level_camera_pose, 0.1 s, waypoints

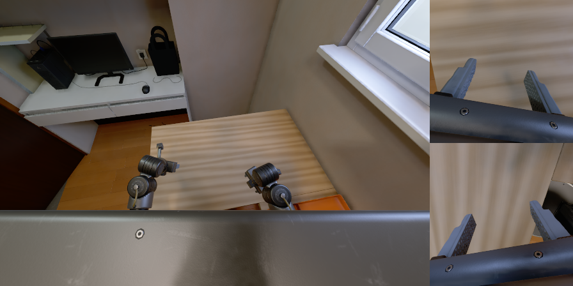R 189 722 212, 0 99 14, 52 12 -85, 79. L -233 699 301, 3 91 42, 98 5 -17, 70. Base. Head 0 58. Camera 844, 0 85 53, 100 0 0
R547681303500599514552512415079 L442675325503591542598505483070 B500500500 E500500

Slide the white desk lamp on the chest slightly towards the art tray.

R547681303500599514551512415079 L442675325503591542598505482070 B494500477 E497500
